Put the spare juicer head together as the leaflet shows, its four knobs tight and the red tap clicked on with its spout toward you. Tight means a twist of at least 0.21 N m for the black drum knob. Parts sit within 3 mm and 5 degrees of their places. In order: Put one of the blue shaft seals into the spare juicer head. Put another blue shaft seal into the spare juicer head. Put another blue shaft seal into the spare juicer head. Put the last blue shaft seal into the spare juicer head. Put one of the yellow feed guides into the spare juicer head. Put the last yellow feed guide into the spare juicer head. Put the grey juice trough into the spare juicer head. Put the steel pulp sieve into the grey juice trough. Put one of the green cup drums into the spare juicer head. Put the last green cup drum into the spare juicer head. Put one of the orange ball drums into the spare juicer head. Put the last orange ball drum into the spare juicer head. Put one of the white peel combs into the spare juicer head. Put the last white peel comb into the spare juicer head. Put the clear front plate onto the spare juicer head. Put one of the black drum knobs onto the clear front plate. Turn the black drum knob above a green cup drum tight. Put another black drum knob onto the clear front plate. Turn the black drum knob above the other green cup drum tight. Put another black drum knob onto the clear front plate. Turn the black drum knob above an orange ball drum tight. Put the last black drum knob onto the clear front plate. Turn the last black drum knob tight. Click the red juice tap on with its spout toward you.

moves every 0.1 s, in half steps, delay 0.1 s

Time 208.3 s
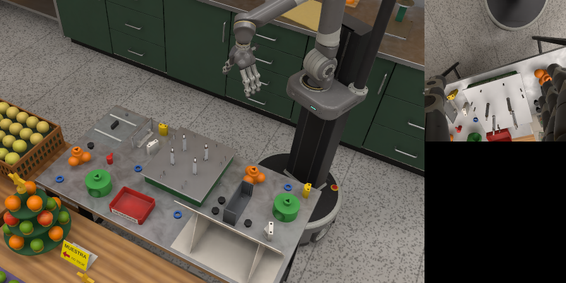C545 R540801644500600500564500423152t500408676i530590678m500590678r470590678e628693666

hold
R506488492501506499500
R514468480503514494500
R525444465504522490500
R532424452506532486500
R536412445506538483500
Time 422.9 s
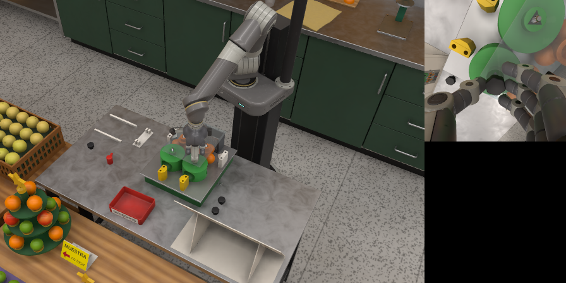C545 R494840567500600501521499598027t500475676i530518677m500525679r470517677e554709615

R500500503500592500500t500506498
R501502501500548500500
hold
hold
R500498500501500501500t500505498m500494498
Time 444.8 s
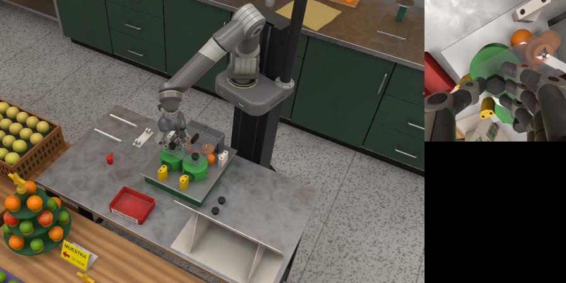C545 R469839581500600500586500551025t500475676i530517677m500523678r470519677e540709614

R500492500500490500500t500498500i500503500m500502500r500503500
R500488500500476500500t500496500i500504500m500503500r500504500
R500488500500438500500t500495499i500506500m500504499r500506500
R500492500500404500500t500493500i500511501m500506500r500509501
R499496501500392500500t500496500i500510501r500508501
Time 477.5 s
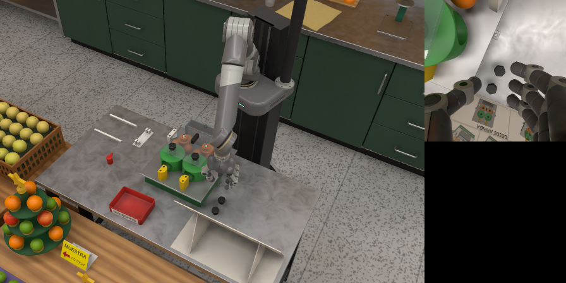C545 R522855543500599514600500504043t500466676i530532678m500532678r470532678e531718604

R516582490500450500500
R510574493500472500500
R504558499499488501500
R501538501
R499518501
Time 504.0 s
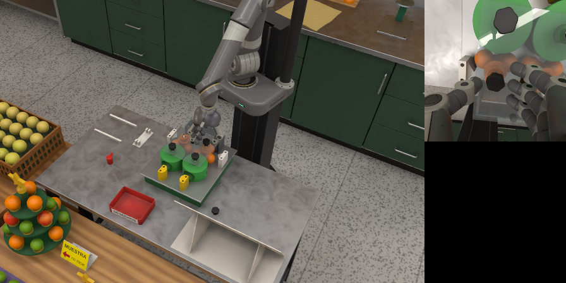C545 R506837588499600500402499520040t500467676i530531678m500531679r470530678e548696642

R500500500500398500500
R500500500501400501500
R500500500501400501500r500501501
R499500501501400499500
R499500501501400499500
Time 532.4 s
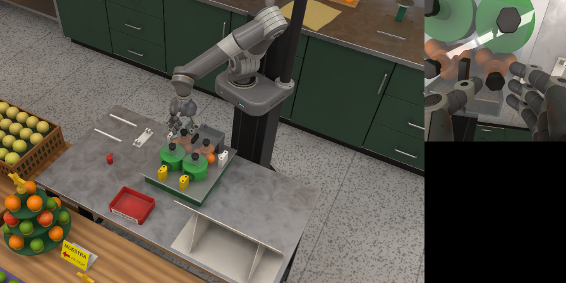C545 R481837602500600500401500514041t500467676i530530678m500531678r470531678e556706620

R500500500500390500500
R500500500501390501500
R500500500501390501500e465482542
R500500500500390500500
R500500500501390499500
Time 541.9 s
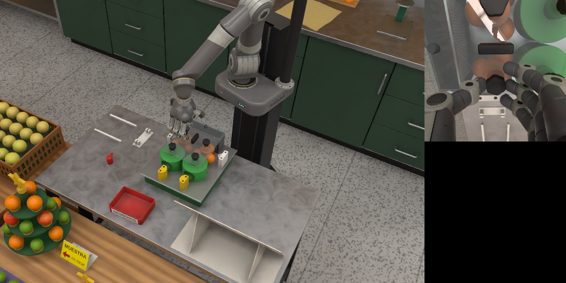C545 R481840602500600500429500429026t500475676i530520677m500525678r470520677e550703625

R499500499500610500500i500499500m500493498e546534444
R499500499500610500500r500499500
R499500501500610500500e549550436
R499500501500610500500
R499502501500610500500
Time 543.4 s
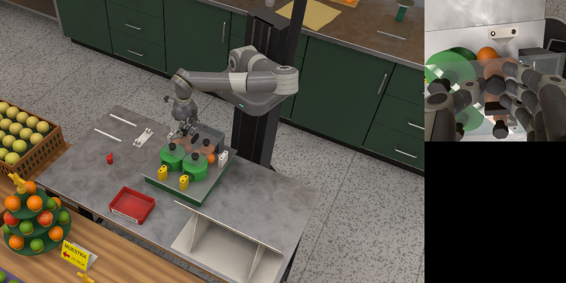C545 R480840602499600500575501566026t500475676i530518677m500525678r470519677e577759581

R501500501499568499500
hold
R501500501499502499500
hold
Rt500506498m500494499
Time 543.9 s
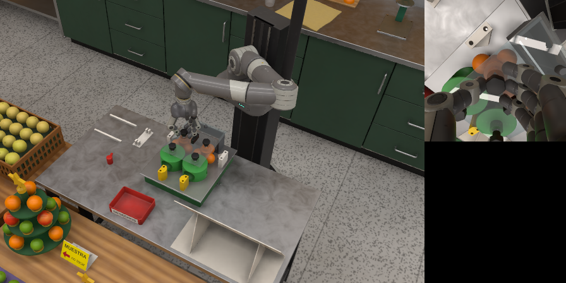C545 R480840602500600500596500530026t500475676i530518677m500525678r470518677e576765579

R501498501t500502500m500498500
R501494501t500499500i500501500m500501500r500501500
R501492501501492501500t500498500i500502500m500502500r500502500
R501488501501480501500t500497499i500504500m500503499r500504500
R500488500500446500500t500496499i500505500m500505499r500505500
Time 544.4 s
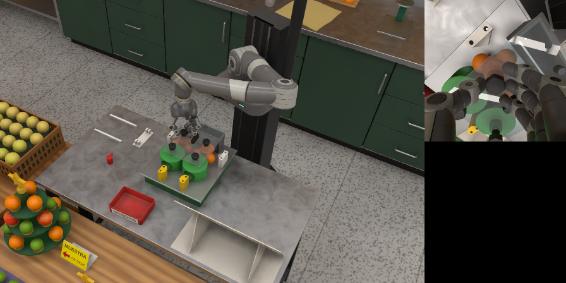C545 R481839602499600500594501534030t500473676i530519677m500526678r470519677e577763580

R500490500500410500500t500493500i500510501m500505500r500510501
R500494500500392500500t500495500
R500498500500388500500
R500500500501390501500i500503500r500504500
R500500500501390501500i500502500r500502500
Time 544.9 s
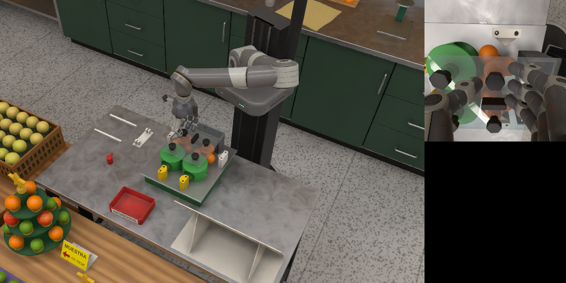C545 R481837602500600500531500595041t500467676i530529678m500531678r470529678e575740589

R501498501501390501500
R500498500500390500500
R500498500500390500500
R499500501501390501500
R500500500501390501500
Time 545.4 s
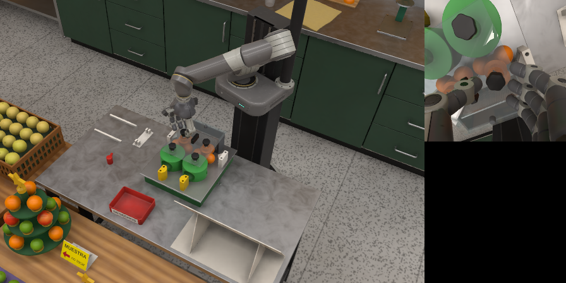C545 R481837602500600500431500572041t500467676i530531678m500531678r470531678e566718605

R500498500500390500500
R500498500500390500500
R499500501500390500500e454456561
R500500500500390500500
R500500500500390500500
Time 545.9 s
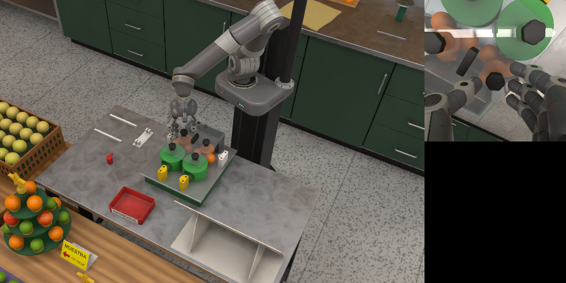C545 R480837602500600500404500473041t500467676i530531678m500531678r470531678e553704624

R500498500500390500500e458474549
R500498500501390501500
R500500500501390501500
R500500500500390500500
R499500501500392500500e478494524
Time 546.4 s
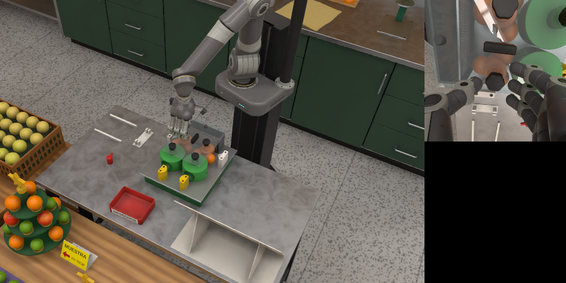C545 R481837602499600500478500402041t500467676i530531678m500531678r470531678e542698637

R501500501500394500500
R501500499501396499500
R500500500501396501500
R500500500500428500500
R501500501500472500500
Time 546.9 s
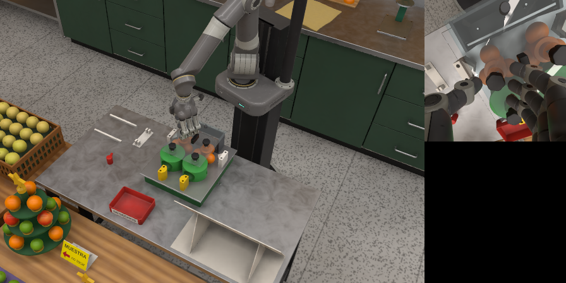C545 R480837602499600500570500428041t500467676i530531678m500531678r470531678e538697641

R500500500
hold
Rt500501500i500499500m500498500r500499500
R500506500t500510500i500491500m500495500r500490500
R500512500i500490500
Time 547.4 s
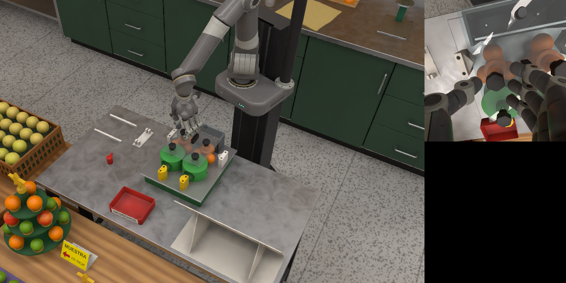C545 R481837602499600500574500432038t500468676i530529678m500529678r470529678e538697641

R500514500t500505500i500496500m500495500r500495500
R500512500500502500500t500501500i500496500m500495500r500496500
R500508500500508500500t500499500m500495500
R500502500500516500500t500502500i500499500m500499500r500499500
R500500500500546500500t500506498i500499499m500499499r500499499e510502487
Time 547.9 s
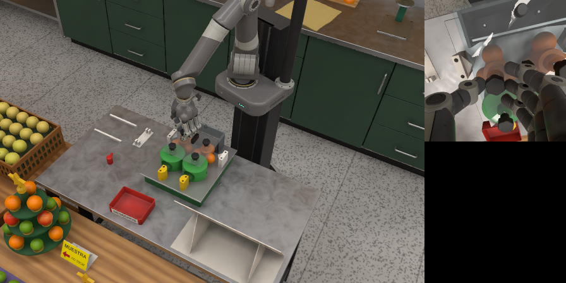C545 R481840602500600500569500428028t500473676i530521678m500524679r470521678e538698638

R500502500500582500500t500509497i500498499m500498499r500498499
R500502500500602500500m500496498r500497499
R500500500500608500500m500495499e524508476
R501500499499610501500
R500500497499610501500e533512465
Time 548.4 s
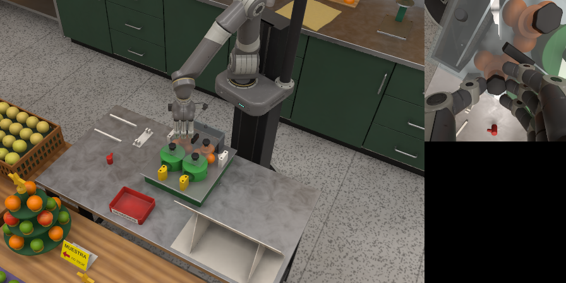C545 R481840602499600500482500402027t500475675i530519677m500525678r470519677e543700632

R499500499500610500500
R499500499500610500500i500499500
R499500499500610500500e543528450
R499500499500610500500
R499500499500610500500e549542439
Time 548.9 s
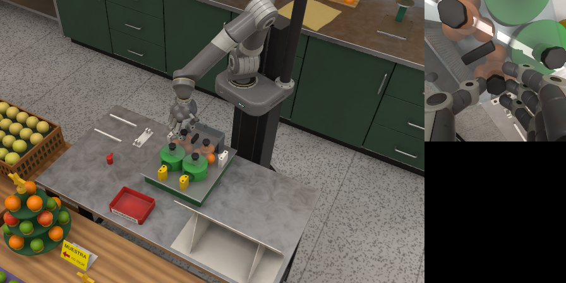C545 R481840602500600500405500468027t500475675i530519677m500525678r470518677e554707619

R497500500500612500500
R499500501500610500500
R499500501500610500500e546562436
R499502501500612500500
R499502501500612500500
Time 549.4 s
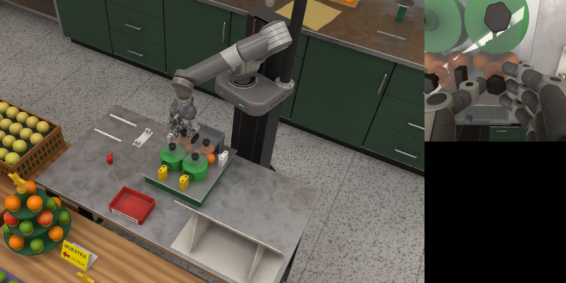C545 R481840602499600501427499568027t500475675i530518677m500525678r470518677e568723601

R499500501499610499500m500494498
R500500503499610499500t500506499
R500502503500610500500
R500502503500610500500
R500500503499610499500t500507498r500499500
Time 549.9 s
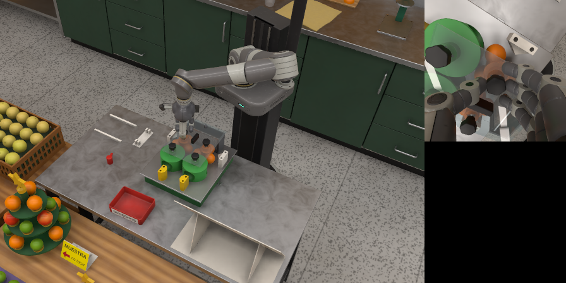C545 R480840602499600500525500597027t500475676i530518677m500525678r470518677e575744587

R500502503499612499500
R501502501500610500500e508590465
R501500501500610500500
R501502501499580499500
R501502501499534499500
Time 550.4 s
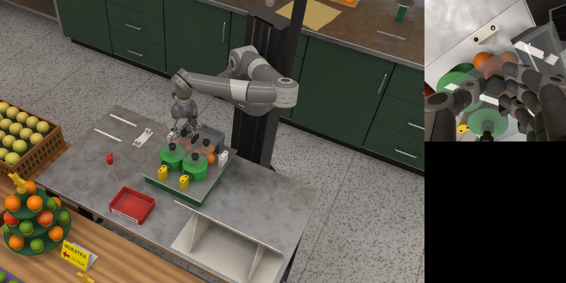C545 R480840602499600500594501533026t500475676i530518677m500525678r470517677e577766579

hold
hold
R501498501t500505499m500496499
R501494501t500501500m500499500
R501490501501492499500t500499500i500501500m500501500r500501500
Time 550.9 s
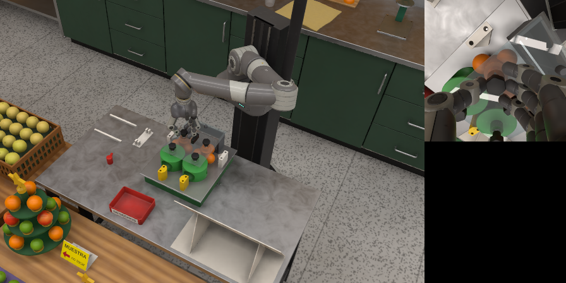C545 R480840602499600500595501530027t500475676i530518677m500525678r470517677e577766578

R501488501501478499500t500498500i500503500m500502500r500503500
R501488501500440500500t500497499i500504500m500504500r500504500
R501490501500406500500t500496499i500506500m500505500r500506500
R500494500500392500500t500494500i500509501m500505500r500510501
R500498500500388500500t500495500i500508501m500502500r500509501
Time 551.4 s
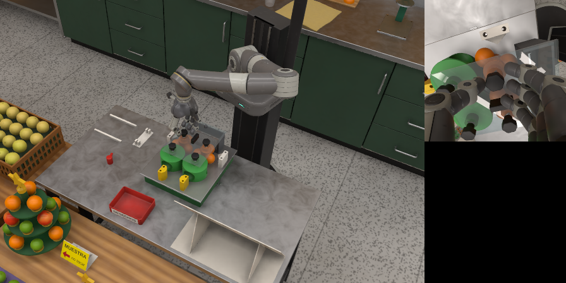C545 R481837602500600500558500581037t500470676i530524677m500530678r470523677e576750584

R500500500501388501500i500506501r500507501
R500500500501390501500
R500498500500390500500r500502500
R500498500500390500500i500501500
R500500500499390501500
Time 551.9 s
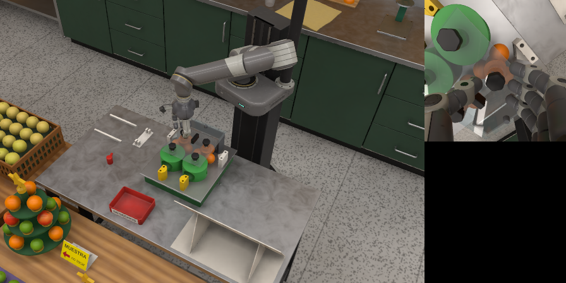C545 R480837602500600500456500590041t500467676i530530678m500531678r470530678e570727598

R500500500499390501500
R500498503501390501500e464438560
R501498501501390501500
R501500499500390500500
R500500500500390500500
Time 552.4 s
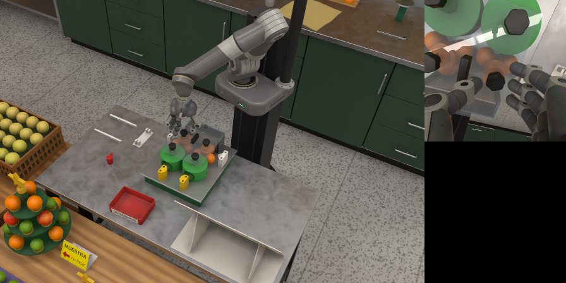C545 R481837602500600500400500503041t500467676i530531678m500531678r470531678e558708616

R499498501501390501500e455462560
R500498500501390501500
R500500500500390500500
R499500501500390500500e462482542
R499500501500390500500
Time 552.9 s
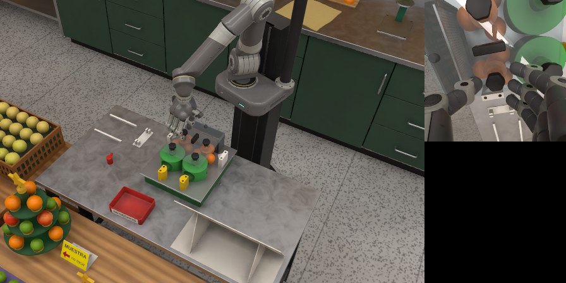C545 R480837602500600500450499413041t500467676i530531678m500531678r470531678e546700632

R501500499501392501500
R500498500501394501500
R500498500501394499500
R501500499501394499500
R500502500500398500500i500501501e490498510
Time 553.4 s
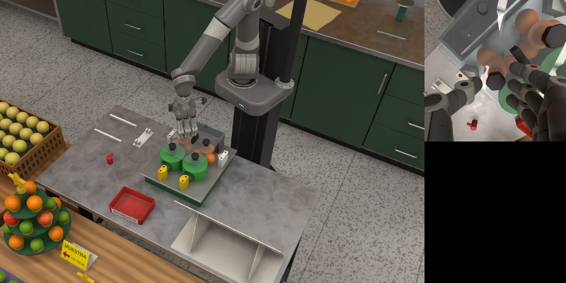C545 R481837602500600500550500413041t500467676i530530678m500531678r470531678e539698640

R500500500500432500500
R500500500500474500500
R500500500
hold
Rt500502500i500496500m500497500r500498500
R500506500t500511500i500488500m500488500r500489500
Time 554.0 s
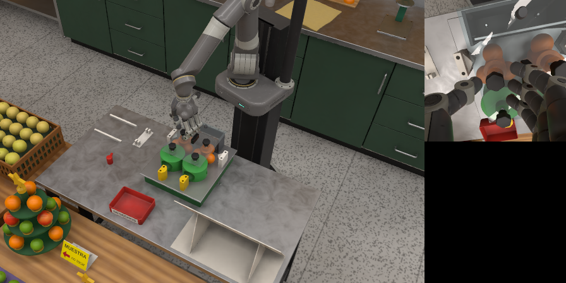C545 R481837602500600500574500433041t500467676i530531679m500531678r470531678e538697640

R500512500t500512500i500487500m500487500r500488500
R500514500500502500500t500512500i500493499m500489499r500488500
R499512501500504500500t500499500i500494499m500500499r500495500
R501510501500510500500t500503499i500498499m500496499r500500499
R500508500500518500500t500510496i500495498m500491497r500498498
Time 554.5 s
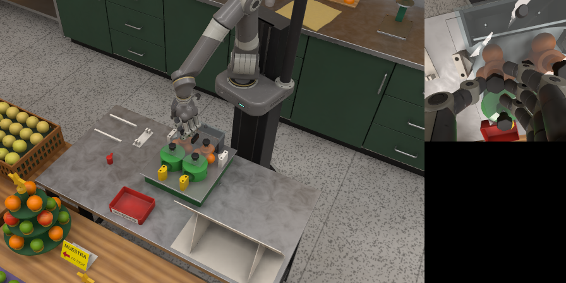C545 R480840602500600500572500431027t500474676i530519678m500525679r470518678e538698638

R500504500500550500500t500518494i500492498m500487497r500494498
R500502500500586500500t500520492i500491497m500486496r500492497
R501502499500606500500t500519493r500494498e522506476
R501502499500610500500m500484495r500496499
R500502497500612500500e532512467
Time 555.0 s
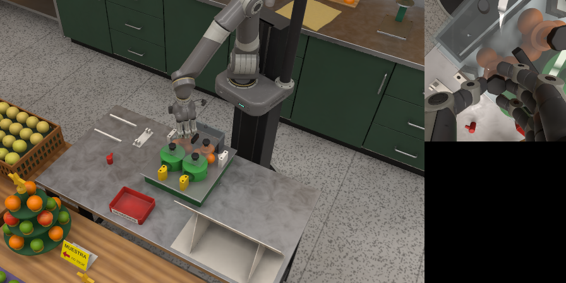C545 R480840602500600500512500401024t500477675i530509675m500525679r470511675e542700633

R500502497500612500500m500483495r500499500
R500500497500610500500e538518455
R499502496500610500500
R497502497500610500500
R497500497500612500500e549538441
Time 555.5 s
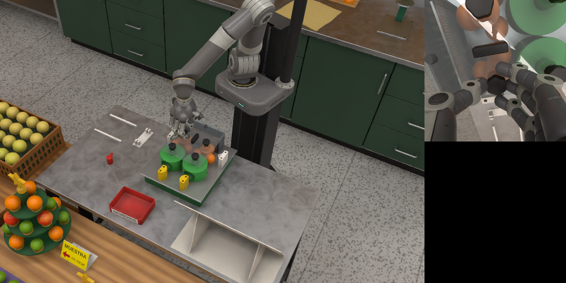C545 R481840602500600500419500441024t500477675i530509675m500525679r470510675e552705622

R496502499500612500500
R496502499500610500500
R497502500500610500500e546560433
R497502500500610500500
R496502501500610500500
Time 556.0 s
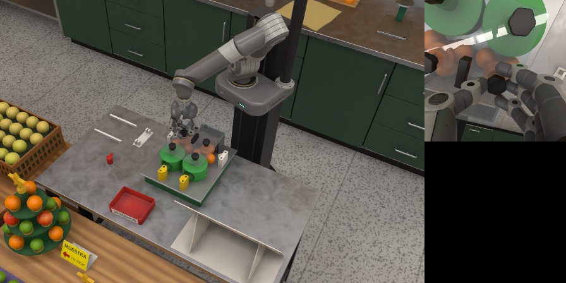C545 R481840602499600500409499542024t500477675i530509675m500525679r470510675e566720604

R497502503499612499500
R497502503499612499500e529578441
R497502503499610499500
R499502504500610500500
R499502504500610500500
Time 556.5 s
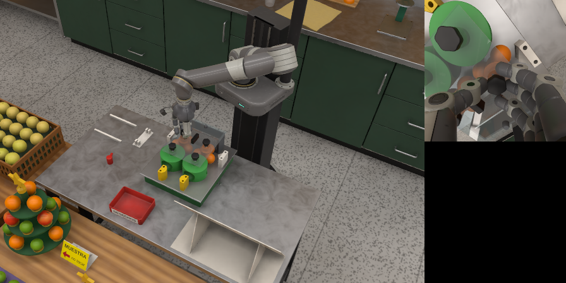C545 R481840602499600500492500600024t500477675i530509675m500525679r470510675e574741589

R501500504499610499500
R501500504499612499500
R501502504499612499500
R503502503500610500500
R503500503500610500500
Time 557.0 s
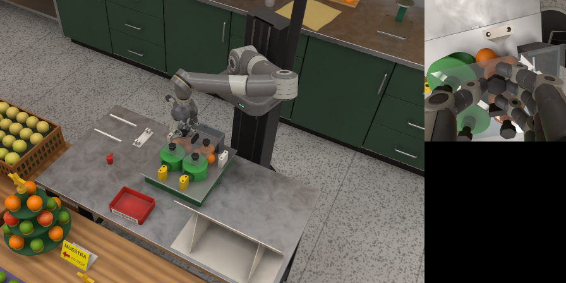C545 R480840602500600500583500556025t500477676i530509675m500525679r470510675e577763579

R503502503499612499500
R503502503497612500500
R504502501500610500500
R504502501500576500500
R501500501500478500500
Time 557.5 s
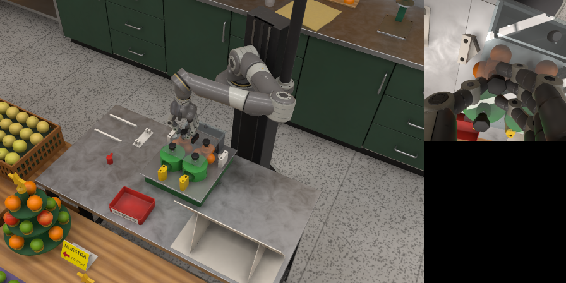C545 R480840602499600500592501461026t500476676i530509675m500526679r470510675e575782575

hold
hold
Ri500499500m500480494
hold
R503498503500500500500t500512496m500486496
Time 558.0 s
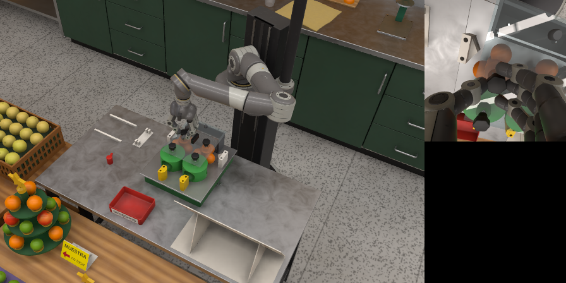C545 R480840602499600500597501476025t500477675i530508675m500526679r470510675e576778576

Rt500504499i500501500m500496499
R503498503t500499500i500502500m500501500r500501500
Rt500498500i500503500m500502500r500503500
Rt500497499i500504500m500503499r500504500
Rt500496500i500506501m500504500r500506501
Rt500488499i500518502m500508499r500517502
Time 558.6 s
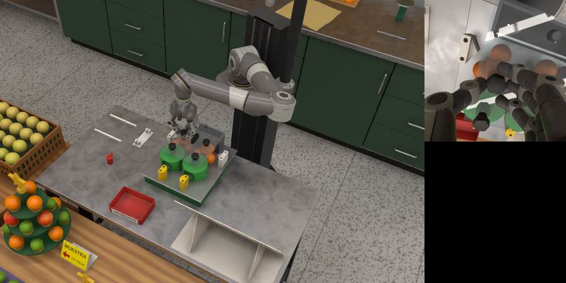C545 R480840602499600500597501476032t500474676i530511675m500529679r470513675e576778576

Rt500488500i500518503m500504500r500517503
R500496500t500497500i500511502m500497499r500510502
R500474500t500499500i500507501m500498499r500507501
R497450500500496500500t500502500i500504501r500505501
R476444498500472500500
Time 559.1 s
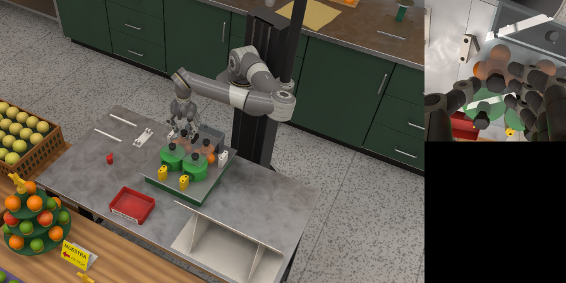C545 R480836602499600500597501477042t500466676i530528677m500531678r470529678e576773577

R452452496500446500500
R436478495500430500500
R432508496500422500500
R431524495501420501500
R431526495501420501500
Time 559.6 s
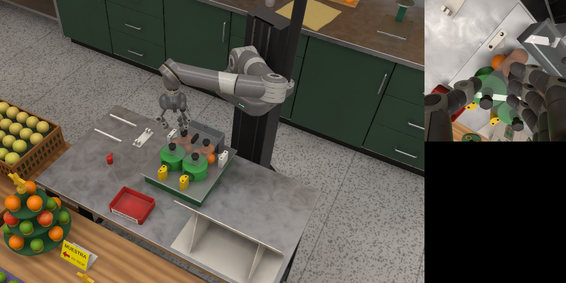C545 R466830601500600500594500535042t500466676i530531678m500532678r470532678e559754578

R431526495499420501500
R431528495499420501500
R431528495500420503500
R431528495500420503500
R431528495500420503500
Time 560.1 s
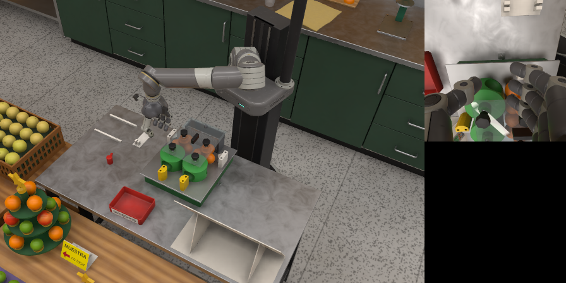C545 R446837600501600500542499591042t500466676i530531678m500532678r470532678e538744583

R429528496499420501500
R431528495499418501500e425492520
R431528495500418503500
R431530495500420503500
R431530495499420501500
